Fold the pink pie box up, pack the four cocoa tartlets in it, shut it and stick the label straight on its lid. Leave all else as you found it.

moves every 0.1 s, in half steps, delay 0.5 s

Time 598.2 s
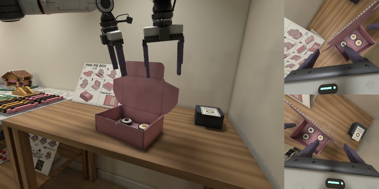C514 R521514386513597522599487499108e505466298 L475515413517594529546518413108e394464366

hold
R500500502
hold
hold
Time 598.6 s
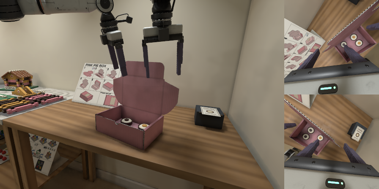C514 R521514386513597522599487499108e505466298 L474515413518594529546518413108e394464366

R503534506 L505532507
R508566511 L511564516498500500500
R511578514498498500500e504532510 L514578520e519536503
R508570513498502500495e499528508 L511568516498498500496
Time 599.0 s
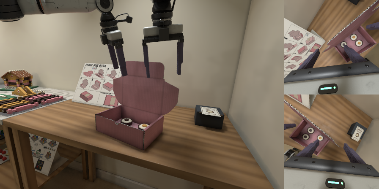C514 R521514387513597522599487499108e505466299 L474515413518594529546518413108e393463366

R498542498503512504500e515516491 L500540500497488496500
R489516486507522505491 L491516485497478492491
R488504478509526505500 L486504480497474492500
R486504478509528505495 L486504480495472493494
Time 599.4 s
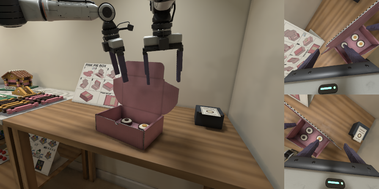C514 R522524388513597522599487499108e506469299 L476524415518594528546517413108e395468367

R488504480509528505500 L486506480494472491500
R488504480507526505495 L486506480494474491495
R488504480507526507500 L486504478495474493500
R488506480509528507496 L488504478495472493496
